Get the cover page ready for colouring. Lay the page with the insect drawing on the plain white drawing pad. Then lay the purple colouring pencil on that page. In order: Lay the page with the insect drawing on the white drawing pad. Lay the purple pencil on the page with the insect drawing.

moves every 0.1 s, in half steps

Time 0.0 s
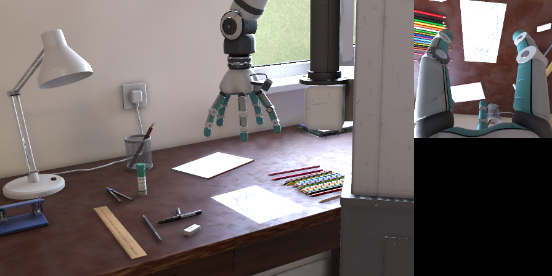C515 R516573570500600500405500530158t500410647i585472647m553573647r447573647l415472647e567431531

R503498499
R503496499
R503486499e497490501
R501474498e497476501
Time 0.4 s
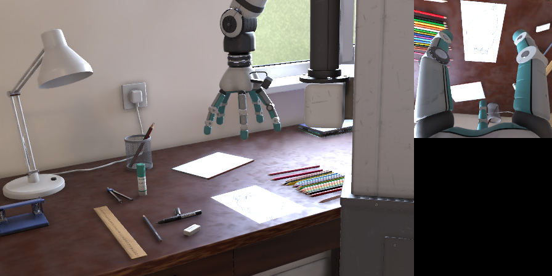C515 R516571570500600500405500530158t500410647i585472647m553573647r447573647l415472647e567430530

R501464498e497466503
R503456499e497460501
R503446499e503454499
R503448499e501456498
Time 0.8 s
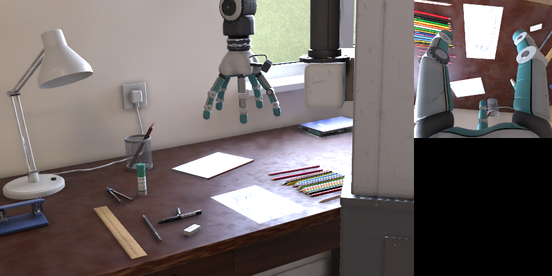C515 R516560570500600500405500530158t500410647i585472647m553573647r447573647l415472647e567421530

R503452499e500458500
R500456500e497460501
R500458500e497460501
R503462499e497462503
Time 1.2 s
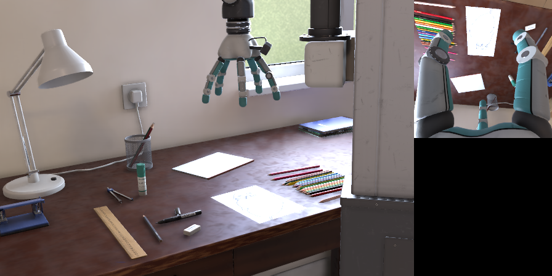C515 R516551570500600500405500530158t500410647i585472647m553573647r447573647l415472647e567411530

R503460499e497462501
R503458499e497462501
R503458499e497460501
R503458499e497460503
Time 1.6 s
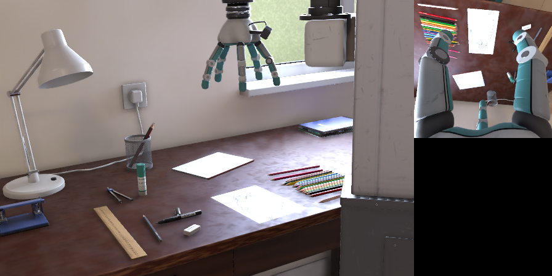C515 R516542570500600500405500530158t500410647i585472647m553573647r447573647l415472647e567402530

R501458498e497460501
R501458498e497462501
R503458499e497462501
R503460499e497462501
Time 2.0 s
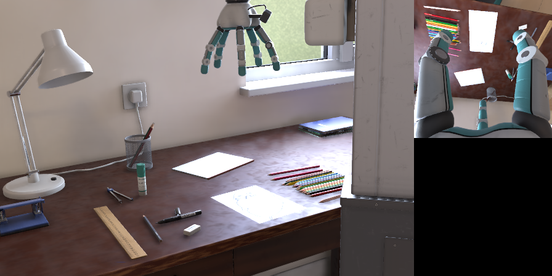C515 R516533570500600500405500530158t500410647i585472647m553573647r447573647l415472647e567393530

R503462499e495464502
R503470499e491466507
R503482499e491478507
hold
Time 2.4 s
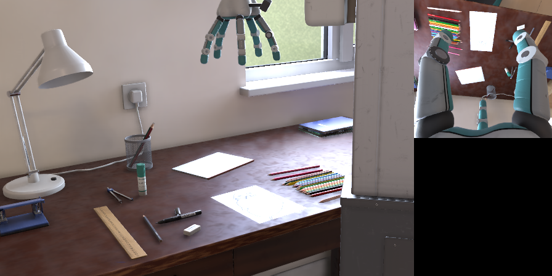C515 R516528570500600500405500530158t500410647i585472647m553573647r447573647l415472647e566386531

hold
hold
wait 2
Ri501500500l499500500
Ri506498497l494498497
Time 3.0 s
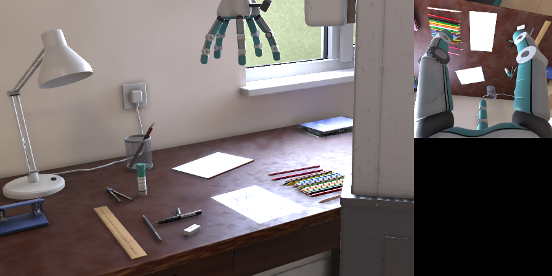C515 R516528570500600500405500530158t500410647i586472647m553573647r447573647l414472647e566386531

Ri514496493l486496493
Ri517494490l483494490
Ri520494487l480494487
hold
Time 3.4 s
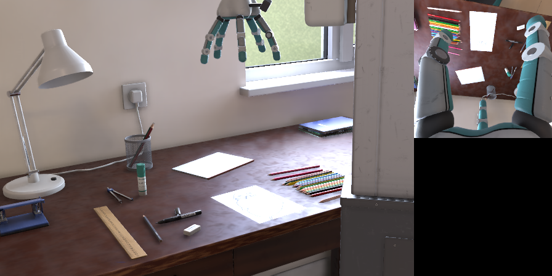C515 R516528570500600500405500530158t500410647i606466635m553573647r447573647l394466635e566386531

Ri510497492l490497492
hold
hold
R508518490500506500500t500502500m499498500r501498500
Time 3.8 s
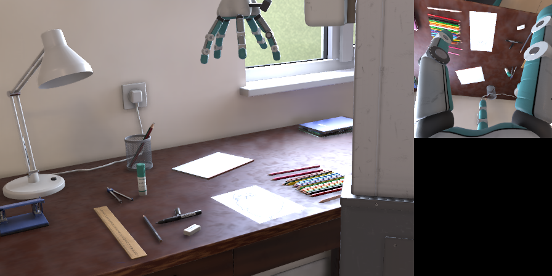C515 R516528570500600500405500530158t500410647i612464630m553573647r447573647l388464630e566386531

R517542483500514500500t500506500m497495500r503495500
R524564477500520500500t500509500m495493500r505493500
R528576472502522501500t500510500m494492500r506492500
R532586465502526501500t500510500m494492500r506492500
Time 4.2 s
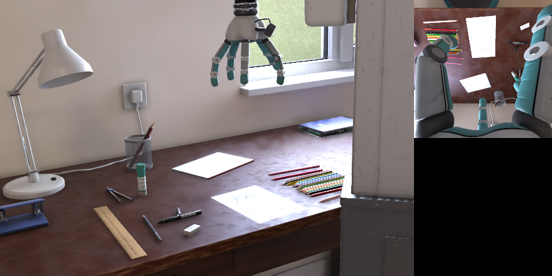C515 R521544565500600500411500545142t500421647i613464629m547564647r453564647l387464629e561391534

R534588466499528502500t500507500m494491500r506491500
R534590466499528502500t500505500m494491500r506491500
R534592466500528500500t500505500m494491500r507491500
R532592465500526500500t500506500m493491500r507491500
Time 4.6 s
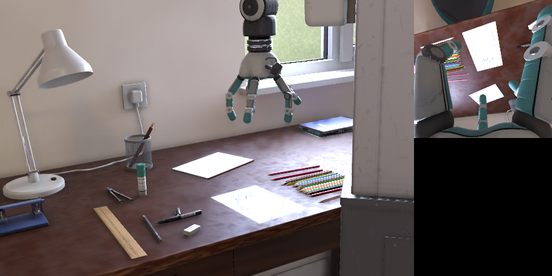C515 R528565557500600500423501563120t500429647i613464629m539553647r461553647l387464629e551402541

R534590466502526501500t500507500m493491500r507491500
R534590466502528501500t500508500m493491500r507491500
R532592465499528502500t500508500m494492500r506492500
R532592467500528500500t500508500m497496500r503496500
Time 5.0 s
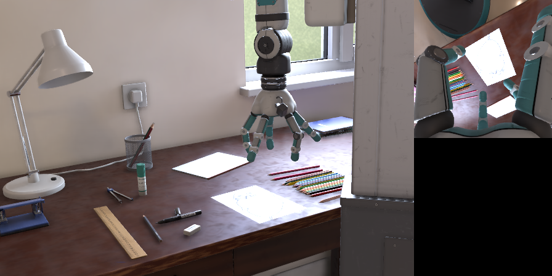C515 R535586550500600500438500578096t500438647i613464629m532543647r469543647l387464629e540419547

R531590469500526500500t500508500m498497500r502497500
R528584472502516501500t500508500
R524576477501506503500t500504500
R517558483t500501500
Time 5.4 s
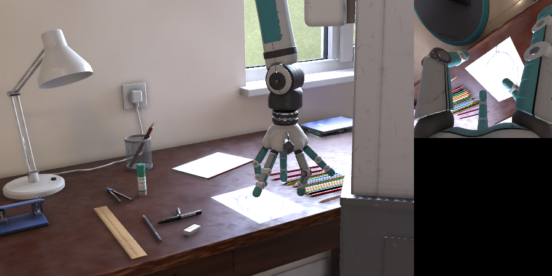C515 R540602545500600500447500585089t500446647i613464629m531542647r470542647l387464629e533438549

R513538488t500505499i499500500m497496499r503496499l501500500
R507520494t500502500i500500499m499500500r500500499l500500499
R503508497t500503499i500500499m498498499r501498499l500500499
R501502498t500500501m501501500r499502500
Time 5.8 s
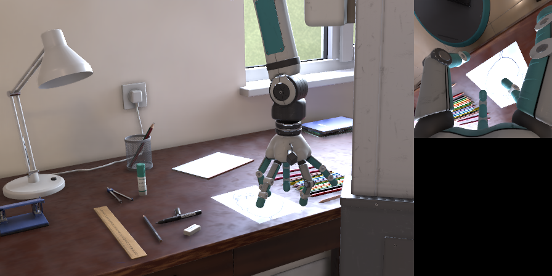C515 R541608543500600500447499585084t500449647i612464629m529540647r471540646l388464629e531444550

Rt500501500i501500500m501501500l499500500
Rt500499500
hold
hold
hold
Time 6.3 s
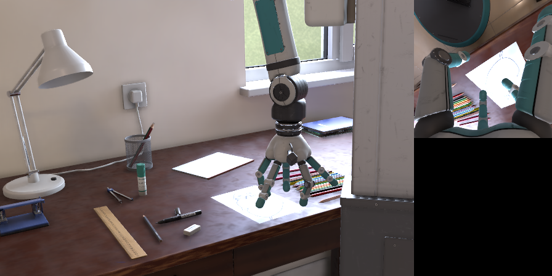C515 R541608543500600500446499584086t500449647i613464629m530541647r470541646l387464629e531445550

hold
Rt500501500
R503498499
hold
R503498499
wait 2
R496512492
R489526483
R487530482499498497500
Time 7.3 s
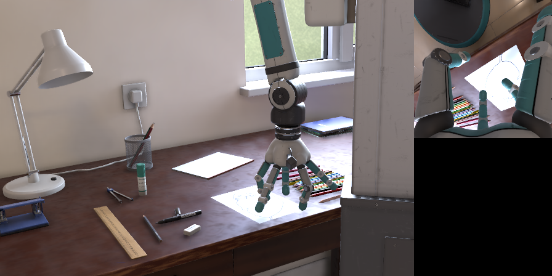C515 R540611541500600500447499584085t500449647i613464629m530541647r470541646l387464629e529447548

R489526483
R495520490
R500516496
R503510499
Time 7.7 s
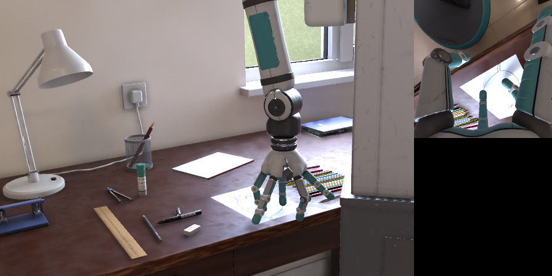C515 R538616539501600500446501584085t500449647i613464629m530541647r470541646l387464629e527452545

R507504494
R512500479499502502500
R520500463500504500500
R527500450500506500500
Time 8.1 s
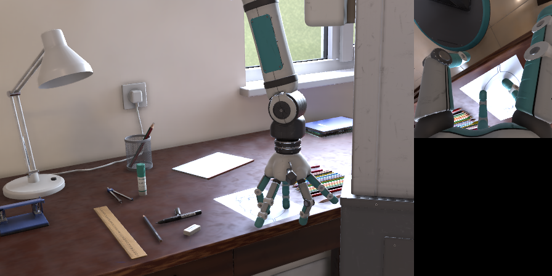C515 R541617535500600500447500585086t500449647i613464629m530542646r470541646l387464629e525454543

R529500445500508500500
R527500450500506500500
R520500463500504500500
R511500481
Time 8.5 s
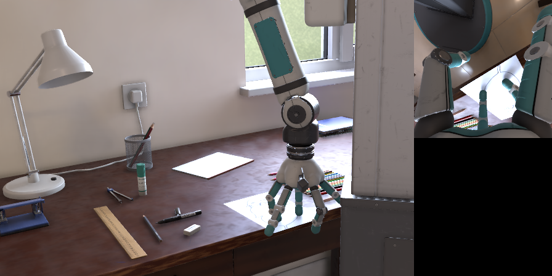C515 R545617525500600500451500587086t500449647i613464629m530542646r470541646l387464629e521456534

hold
R503500499
hold
R502498501500500500500t500502500m500498500r501499500
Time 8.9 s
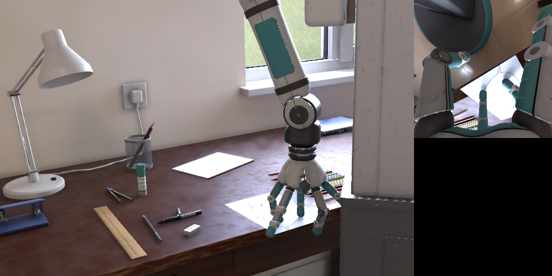C515 R546617524500600500451500587086t500449647i613464629m530542646r470541646l387464629e521456533

R501496503507500505500t500505500m498496500r502496500
R498494506516500508500m497496500
R497496507523500513500t500505500m497496500r503496500
R495502507528500517500t500505498m497496500r503496500
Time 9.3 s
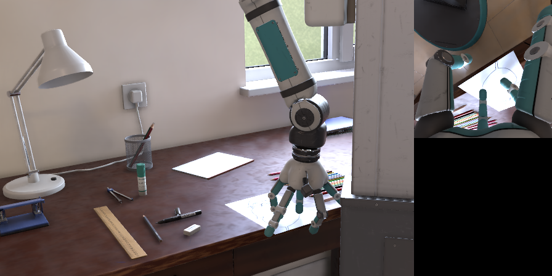C515 R545616525493599513452485586076t500455647i613464629m527537647r473538646l387464629e519457528

R497508507532500518500t500505496m497496497r503496498
R497512509532500518500t500505495m497496496r503496497
R495514513532500518500t500505494m497496494r503496494
R494514515530500516500t500504495m497496494r503496494
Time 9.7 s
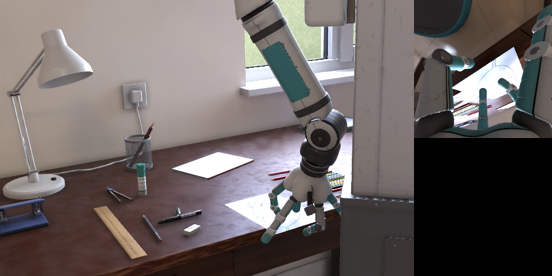C515 R543619529480591536456459580062t500462640i613464629m523532641r477532642l387464629e516467512

R491512518517500511500t500505494m497496494r503496494
R489508524507500505500t500504495m497496494r503496494
R489506524m497496494r503496494
R494504517m497496496r503497495
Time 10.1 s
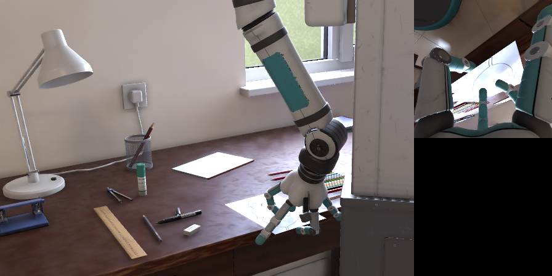C515 R541621533477588541457453577050t500467634i613464629m519526634r481527634l387464629e516472511

Rt500501499m497496498r503496498
R503496499t500502498r502496499
R504492495t500503499m497496500r503496500
R504488495t500504499m497496500r503496500
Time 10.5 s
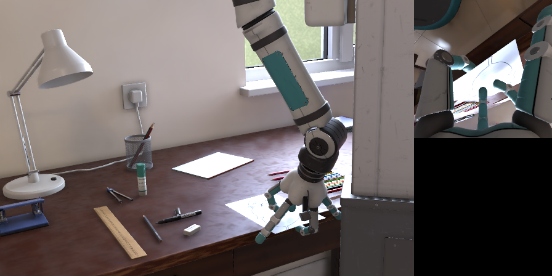C515 R541620533477588541457453577042t500469633i613464629m516522633r484522633l387464629e516471512

R503486497m497496500r503496500
R503486499502500501500t500503500m497496500r503496500
R503486499504500501500m497496500r503496500
R502484501503500503500t500505500m497496500r503496500
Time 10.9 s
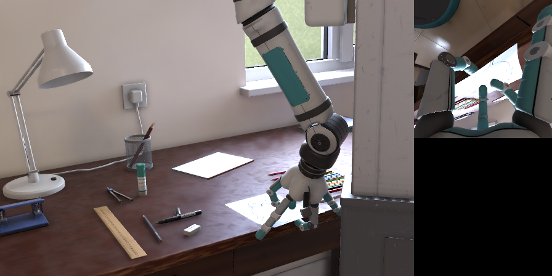C515 R541617533477587543457451576032t500472633i613464629m513518633r487518633l387464629e516469510

R502482501503500503500t500505500m497496500r503495500
R501482503506500502500t500505500m497496500r503495500
R499482502506500502500t500505500m497496500r503495500
R499482504503500503500t500505500m497495500r504495500
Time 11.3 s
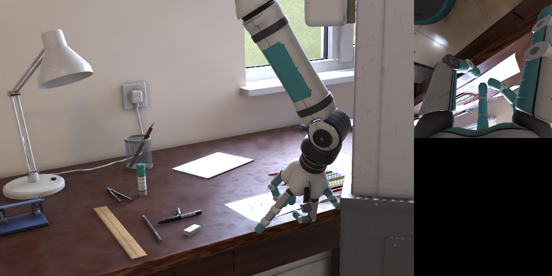C515 R541613533475585546458448575019t500479633i613464629m510513633r491512633l387464629e515467507

R500480504503500503500t500505500m497495500r504495500
R500480506506500502500t500505500m496495499r504495499
R497480507506500502500t500505500m496495499r504495499
R497480507503500503500t500505500m496496499r504495500
